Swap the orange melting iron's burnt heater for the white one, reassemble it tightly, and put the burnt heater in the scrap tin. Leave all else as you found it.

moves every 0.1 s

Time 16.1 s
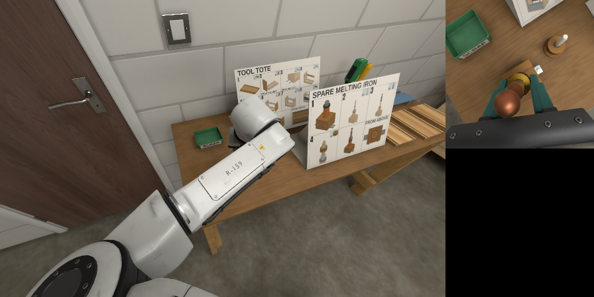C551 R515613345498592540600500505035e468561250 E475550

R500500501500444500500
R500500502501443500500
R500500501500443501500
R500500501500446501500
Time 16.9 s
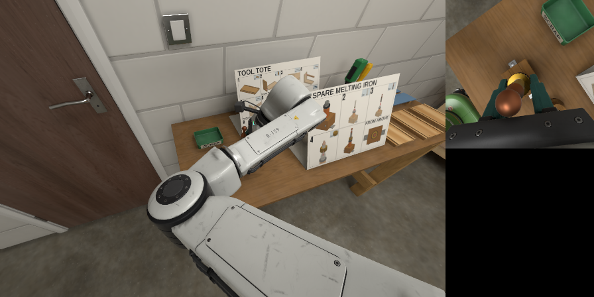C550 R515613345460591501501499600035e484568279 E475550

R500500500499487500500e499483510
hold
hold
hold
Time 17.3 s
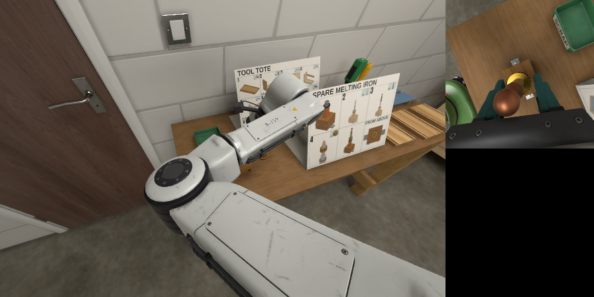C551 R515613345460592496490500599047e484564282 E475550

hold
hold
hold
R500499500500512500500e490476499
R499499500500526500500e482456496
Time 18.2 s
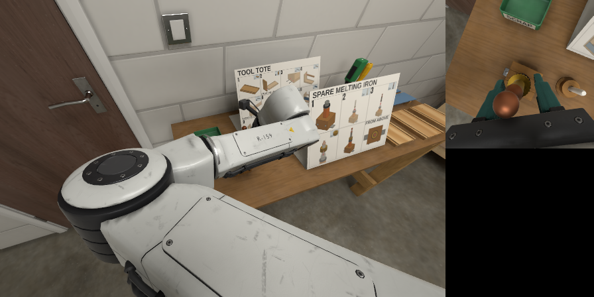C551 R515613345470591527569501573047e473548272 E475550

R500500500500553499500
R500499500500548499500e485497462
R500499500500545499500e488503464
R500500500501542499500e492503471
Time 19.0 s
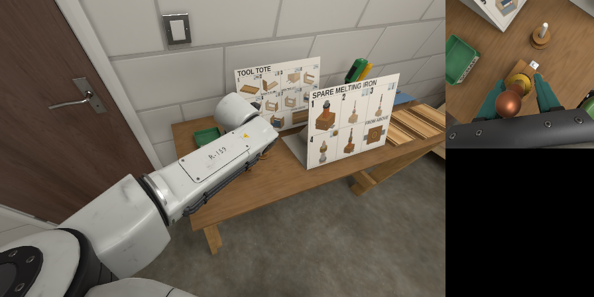C550 R515613345519591536588500453047e464546249 E475550

R500500500500539500500e500497503
R500499500500540500500e502496511
R501499500500541500500
R501500500500543500500
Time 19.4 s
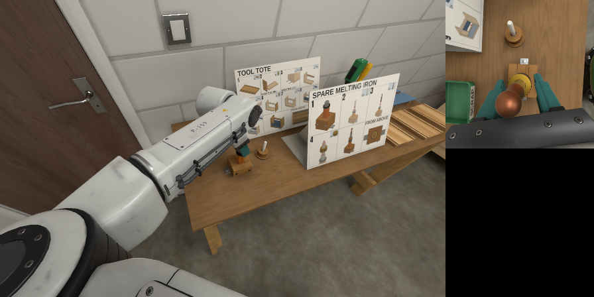C551 R515613345536591519546500411047e465545253 E475550

R500500500500546500500
R500499500500549500500e512499535
R501500499500553501500
R501500499500557501500
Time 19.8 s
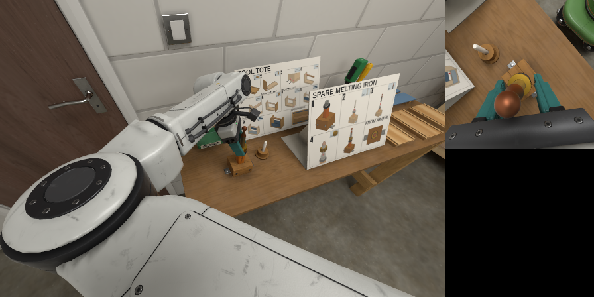C551 R515613345539591489472501404047e470544267 E475550

R500499500499558500500
R499499500499558500500
R500500500500558501500
R500500499501558501500
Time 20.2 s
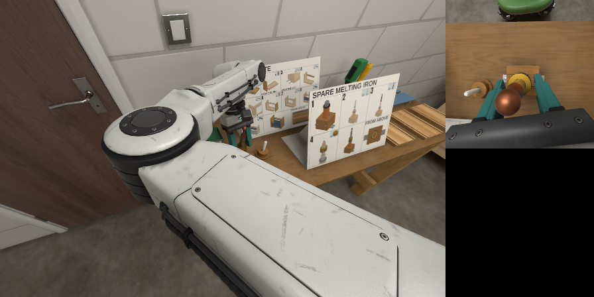C551 R515613345517591463409501460047e480542284 E475550

R499500499500558501500
R499500500500555501500
R500500501500545501500
R500500500500532501473e506483508
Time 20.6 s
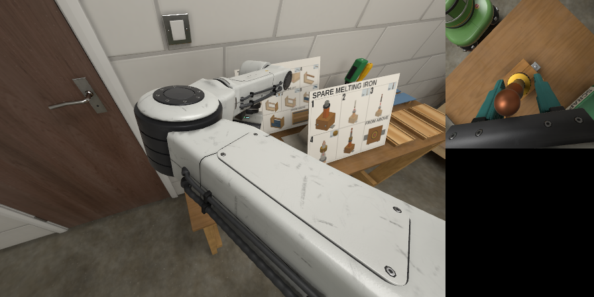C551 R515613345487591461405500531047e486540292 E475550

R500500500500517500500
R500499500500506500500
hold
hold
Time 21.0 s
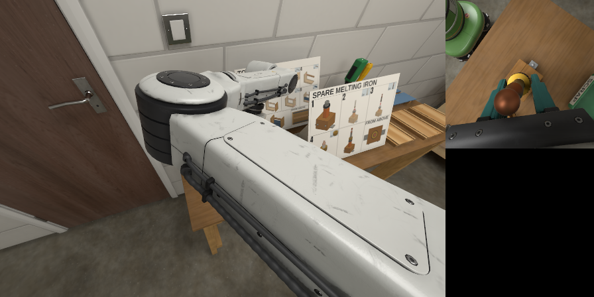C551 R515613345483591463409500541036e487536293 E475550

hold
hold
hold
R500500500500487500500
R500500500500472500500
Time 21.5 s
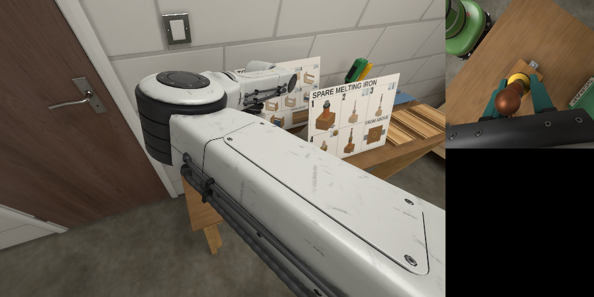C551 R515613345484591462408500539035e486537293 E475550

R500500500501458500500
R500500500501448500500
R500500499500444500500
R500500500500443500500e480501474
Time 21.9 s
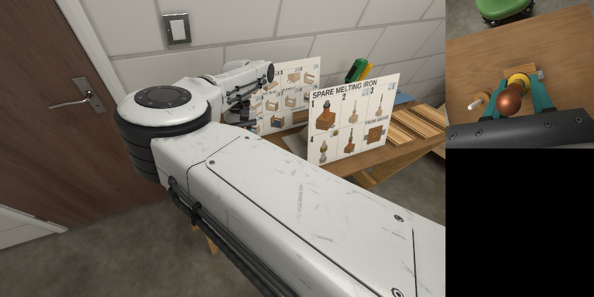C551 R515613345514591462407499463035e482539287 E475550

R500500500501442500500
R500500500501442500500
R500500500500445500500
R501500500500447499500e479511456
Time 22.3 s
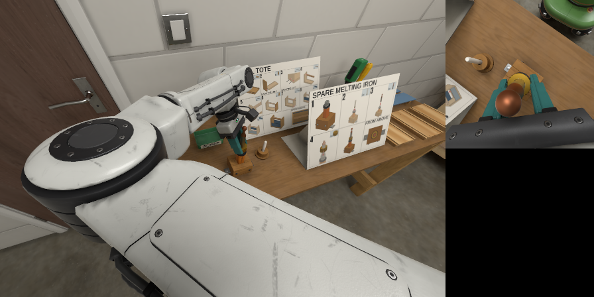C550 R515613345538592486467499406035e472538272 E475550

R501500500501449500500e483521457
R501500500500451500500e487518461
R501500501501453500500e490512465
R501500501501456500500
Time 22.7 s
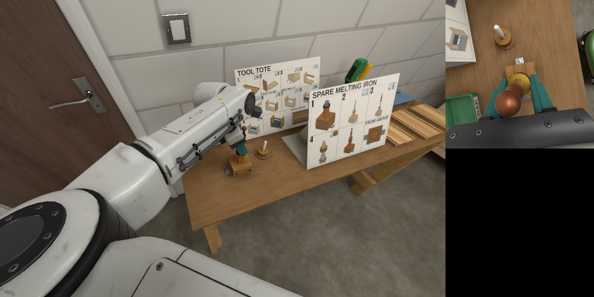C550 R515613345537592516540500408035e466545255 E475550

R500500501501458499500e495501480
R500500501501458499500
R500500501500458500500
R501500501500457500500
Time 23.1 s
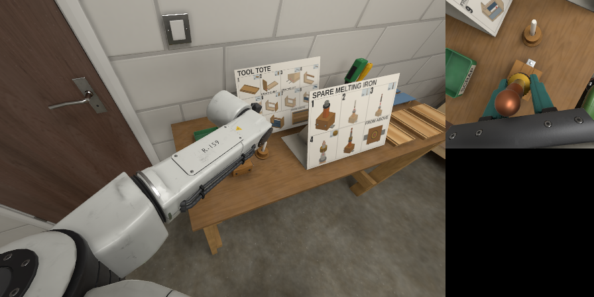C550 R515613345520592535586500450035e464547248 E475550

R501500501500455500500
R500500501500453500500
R500500501500450500500
R500500501500446500500
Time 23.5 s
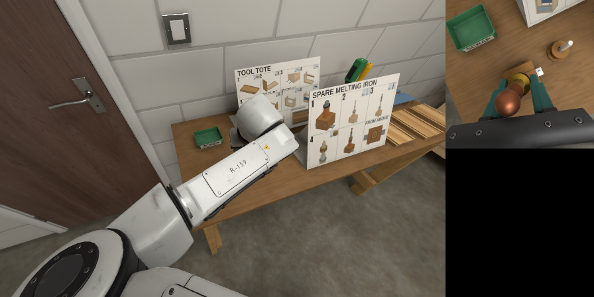C551 R515613345497592540600500508035e468559253 E475550

R500500501501443500500
R500500501501442500500
R500500501500445500500
R500500501500449500500
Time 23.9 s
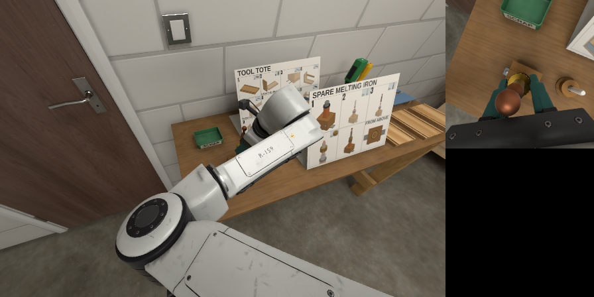C551 R515613345468591524560500580035e479570269 E475550

R500500500500453500500e519500531
R500500500500460500500e507479527
R500500500500470501512e502475521
R500500500500483501500e500482512
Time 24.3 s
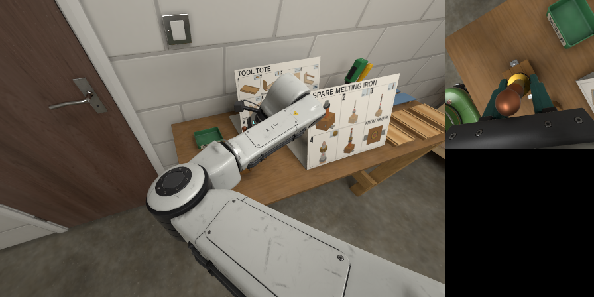C550 R515613345459591498495500600035e484566281 E475550

R500500500500494500500
Re498494501
hold
hold
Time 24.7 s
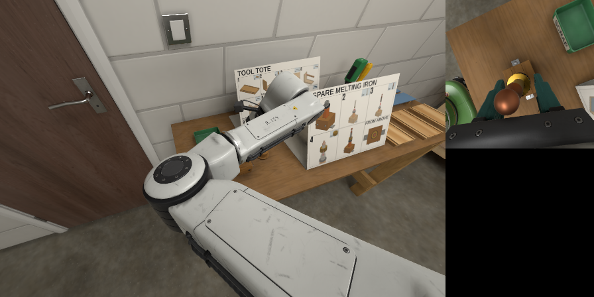C551 R515613345459591496489500599047e483563282 E475550

hold
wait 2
R500500500500513500500e491478499
R500500501500527500500e482458495
R499499500500539500500
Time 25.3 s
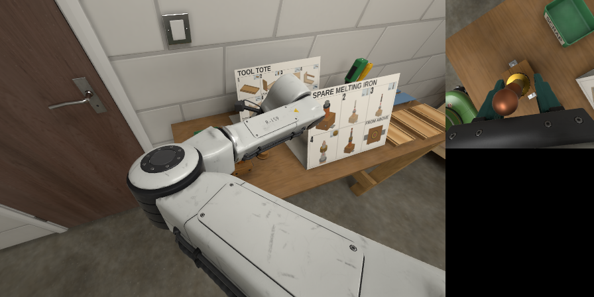C550 R515613345459591504509500600047e480554281 E475550

R500499499500548500500
R500499499500553500500
R500499500500556499500
R500500500500552499500e480489459
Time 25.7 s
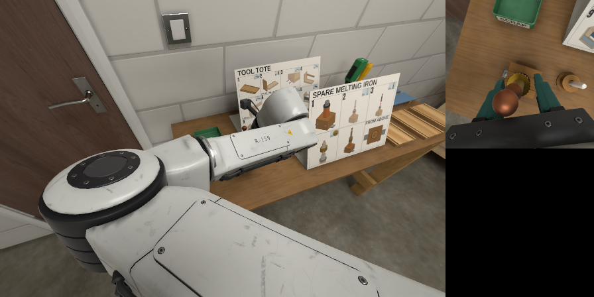C551 R515612345473591531576500565047e470545268 E475550

R500500499500547500500e485502461
R500500500500543500500e488506464
R500499501500541499500e492501473
R500499501500540499500e494497479
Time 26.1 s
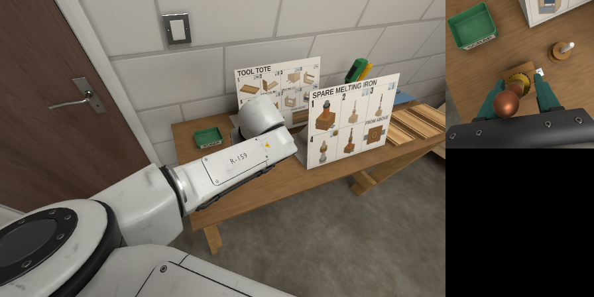C551 R515613345495592540599500512047e465545254 E475550

R499499500500540500500e496503482
R500500500500540500500e498509487
R500500500500539500500e499505494
R500499500500539500500
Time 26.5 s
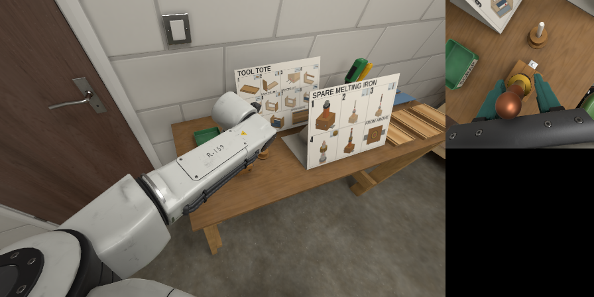C551 R515613345521591534585500448047e464547249 E475550

R500499499500540500500e501493509
R501499500500541500500
R501500500500543500500e506498523
R500499500500546500500
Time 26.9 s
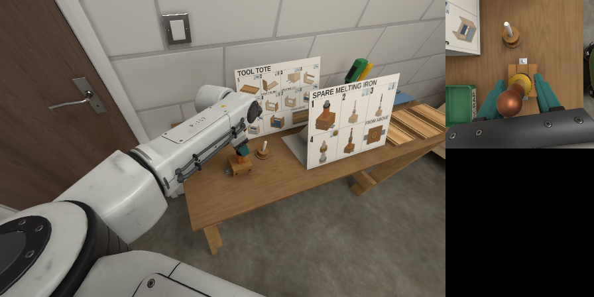C551 R515613345537591516539500408047e466544255 E475550

R500500499500548500500
R500500500500552500500
R501500500500556501500
R501499500500558501500
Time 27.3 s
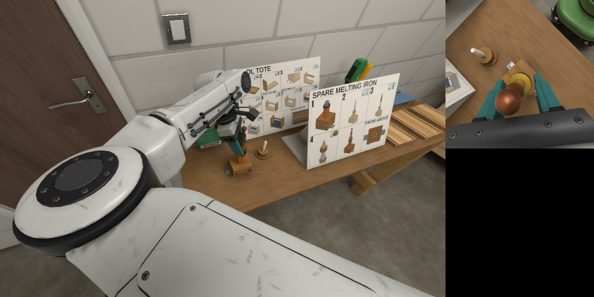C551 R515613345538591486464500407047e472543271 E475550

R500499499500559501500
R500500499499558501500
R500500500499558501500
R499500500500558500500
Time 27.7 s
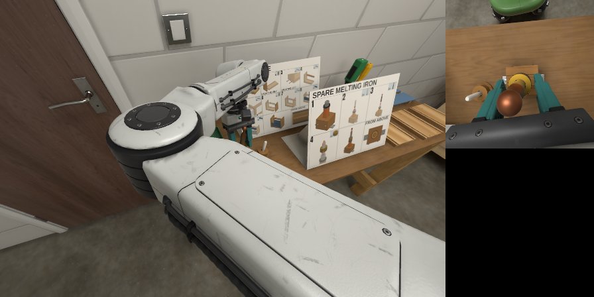C551 R515613345513591461405500468047e482542287 E475550

R499500500500556500500
R500500500500546501500
R500500500500533501473e506485508
R500500500500518500500
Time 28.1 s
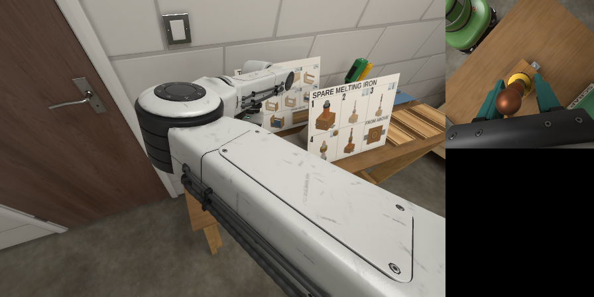C551 R515613345486591462406500535047e486538293 E475550

R500499500500507500500e500491503
hold
hold
hold
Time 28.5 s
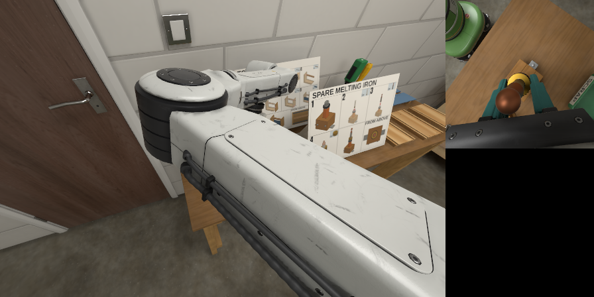C551 R515613345483591463409500541035e487536293 E475550

hold
hold
R500500500500487500500
R500500500501473500500
R500500500501458500500
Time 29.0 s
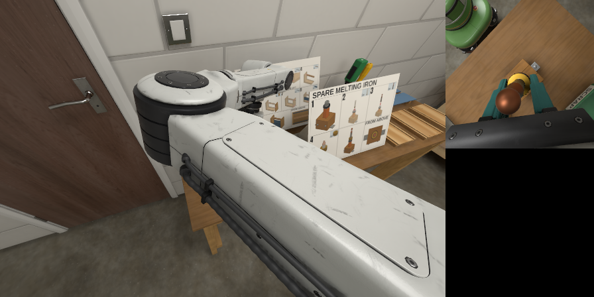C551 R515613345491591460403500522035e486536293 E475550

R500500500500448500500
R500500500500444500500
R500500500501443500500
R500500500501442500500
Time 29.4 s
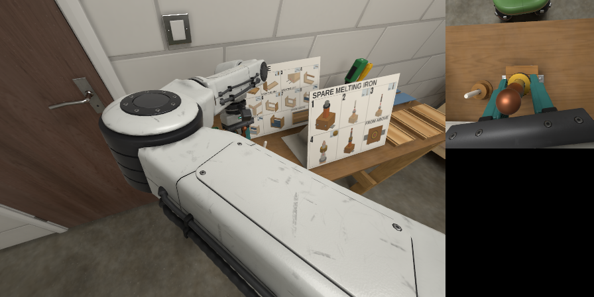C551 R515613345523591466417500444035e479538284 E475550

R500500500500442500500
R500500500500444500500
R500501500500447500500e479510456
R500501500500449500500e483519457
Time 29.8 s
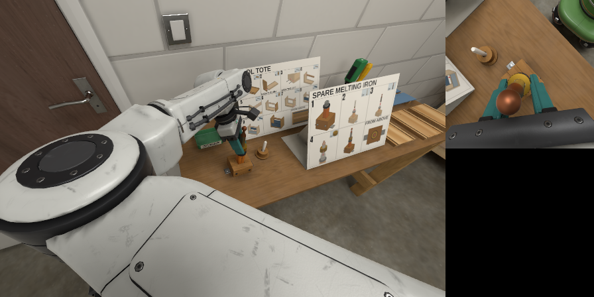C550 R515612345540591494486500401035e469540267 E475550

R500501500500451500500e487517461
R500501501500453500500e491515467
R500501501501456500500
R500501501501458500500e495499481
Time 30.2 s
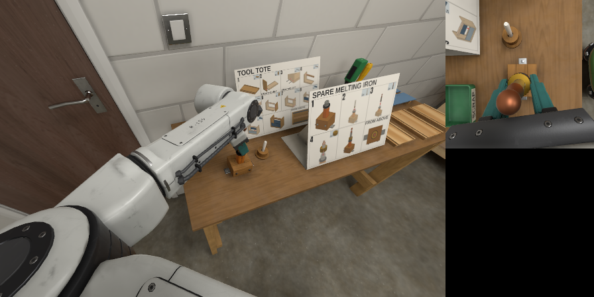C550 R515612345534591522554500416035e465546252 E475550

R500501501500459500500
R500501501500458500500
R500501500500457500500e504526496
R500501501500456500500
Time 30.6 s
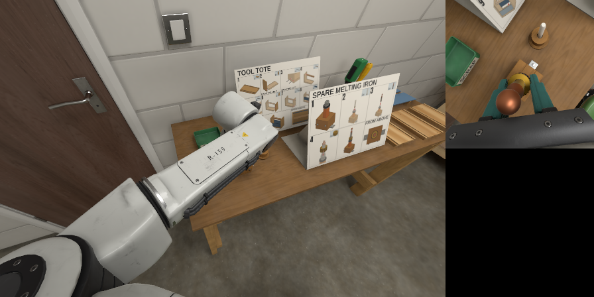C551 R515612345515591538593500464035e465550248 E475550

R500501501500454500500
R500501501500450500500
R500501501500445500500
R500501501500443500500
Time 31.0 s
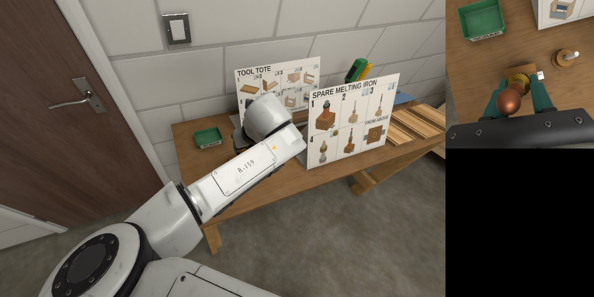C551 R515612345485591538593500538035e470563256 E475550

R500501501500443500500
R500501501500444500500
R500501501500448500500e528519535
R500501500500453500500e517496532
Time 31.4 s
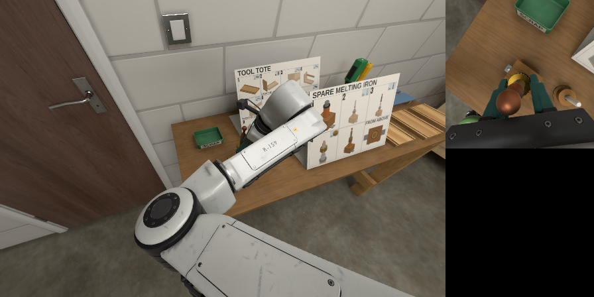C551 R515612345462592514535500594035e482573273 E475550

R500501500500461501500e506478527
R500501500500470501512e502476520
R500501500500483500500e500481512
R500501500500494500500
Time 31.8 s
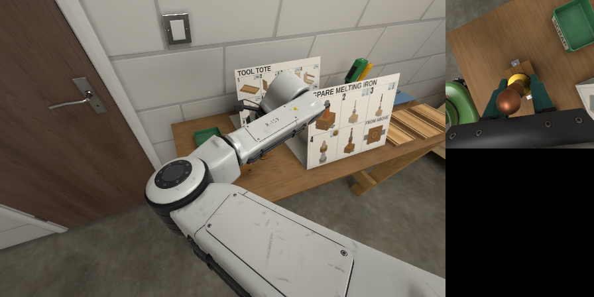C551 R515612345460591496490500600035e484564282 E475550

hold
hold
hold
R500499500
hold
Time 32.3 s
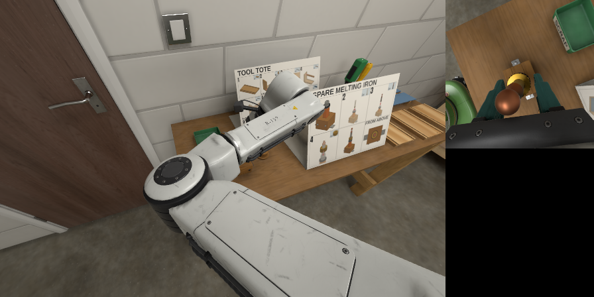C551 R515612345460591496489500599047e484563282 E475550

hold
R500499500500513500500e490475499
R500499500500527500500e481454495
R499499500500539500500
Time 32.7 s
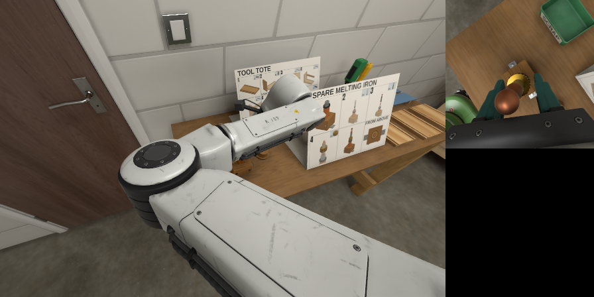C550 R515612345460591507516500599047e480554281 E475550

R500500500500548500500
R500500499500554500500e477487464
R500499499500556500500
R500500500500552499500
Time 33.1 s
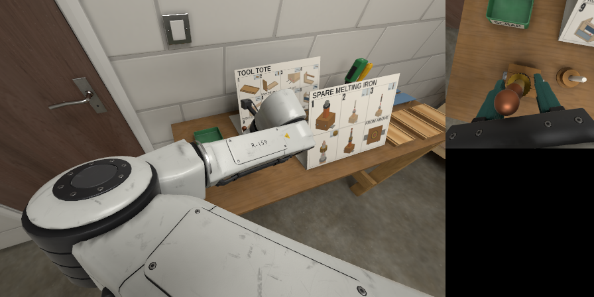C551 R515612345476591533582501557047e470546268 E475550

R500499500500547499500e485499462
R500499500500544500500e489505466
R500499500500542500500e492503472
R500499500500540499500e494503476
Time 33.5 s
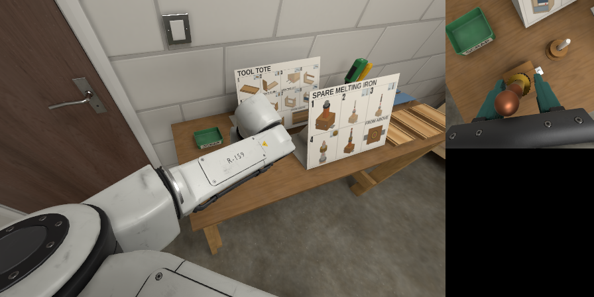C551 R515612345501592540600501496047e465545254 E475550

R500500500500539499500e496504482
R500500501501539500500e498504489
R500500500500539500500e500504497
R500499500500539500500
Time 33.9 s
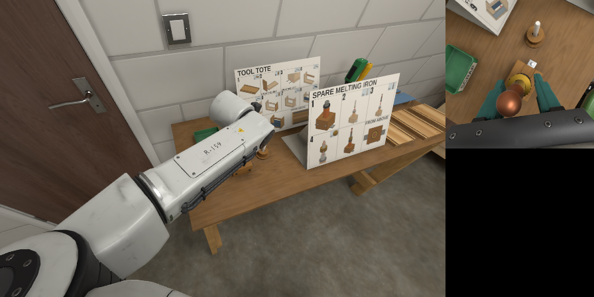C551 R515612345524591533581500442047e464547249 E475550

R500499500500540500500e502496511
R500499500500541500500
R501500499500543500500
R500500499500546501500
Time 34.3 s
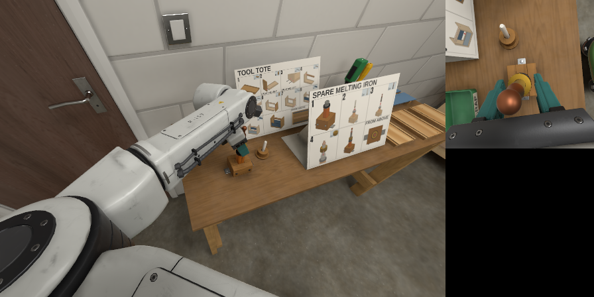C551 R515612345537591516540500408047e466544255 E475550

R500500500500549500500e512500535
R501500500500553500500
R501500499500556500500
R500499500500557501500
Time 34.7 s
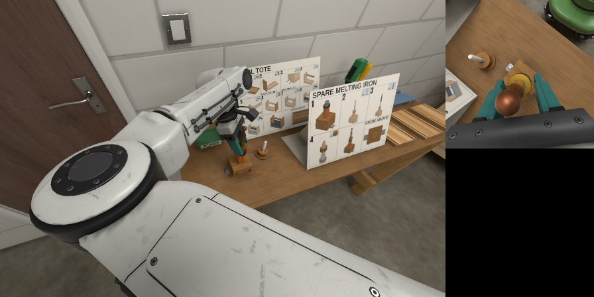C551 R515612345537591482454501411047e472544271 E475550

R500499500500558501500
R500500500500558501500
R499500499500558501500
R499500499500558501500
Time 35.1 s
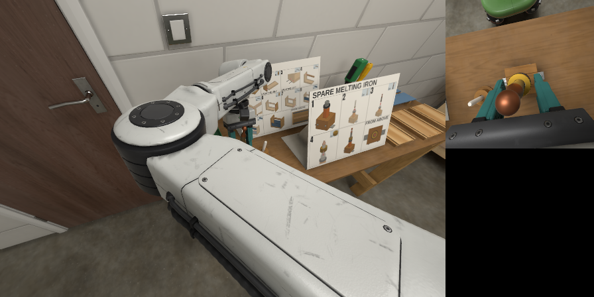C551 R515612345510592461402501478047e481542287 E475550

R500500500500556501500
R500500501500546501500e511482514
R500500500500534501473
R500499500500519500500
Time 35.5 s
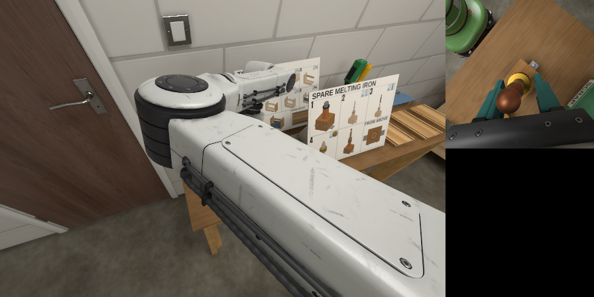C550 R515613345484591463408500539047e486537293 E475550

hold
R500499500500501500500
hold
hold
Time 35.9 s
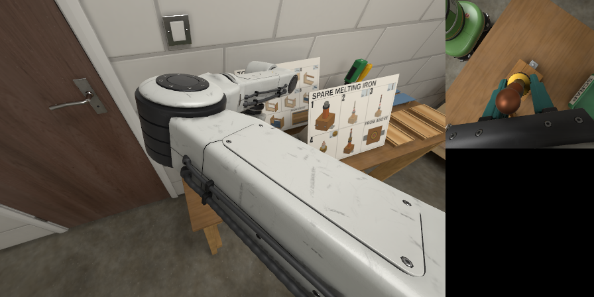C551 R515613345483591463409500541035e486537293 E475550

hold
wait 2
R500500500500487500500
R500500500500472500500
R500500500500458500500
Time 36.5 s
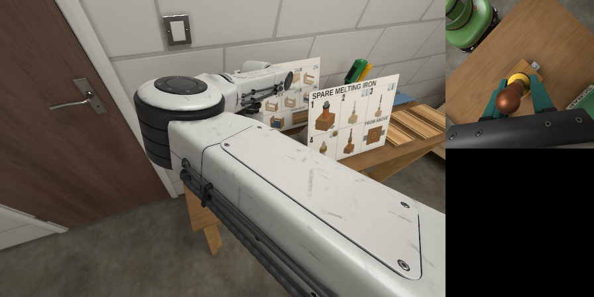C551 R515613345491591460402500522035e486538292 E475550

R500500500500448500500
R500500500500444500500
R500500500500443500500e479501472
R500500500500442500500
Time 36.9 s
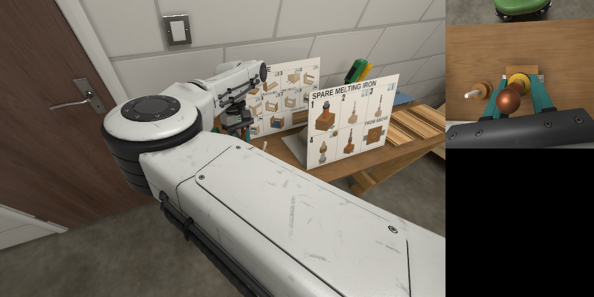C550 R515613345523591466417500444035e479539284 E475550

R500500500500443501500
R501500500500445501500
R501500500500447500500e479510456
R500500500500449500500e483520457
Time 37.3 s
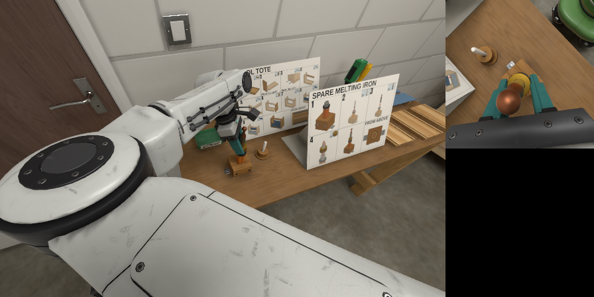C550 R515612345540592494486500401035e469540267 E475550

R500500500500451500500
R501500501500453500500e491514467
R501500501500455500500
R501500501501456500500e495504479
